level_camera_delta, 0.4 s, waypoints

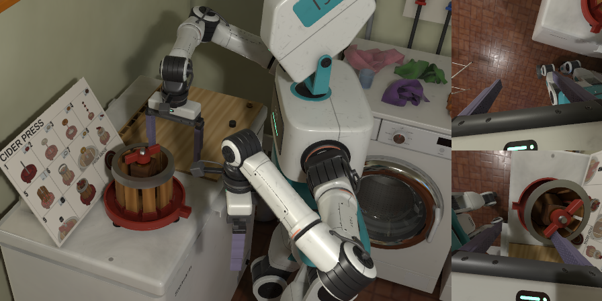R -91 1035 1303, -1 100 0, -93 -1 37, 122. L 64 984 936, 0 100 0, -5 0 100, 128. Base. Camera 1243, 3 62 79, 100 -5 0

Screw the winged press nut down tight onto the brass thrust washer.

R506501440501484499499 L500500499 B500500500
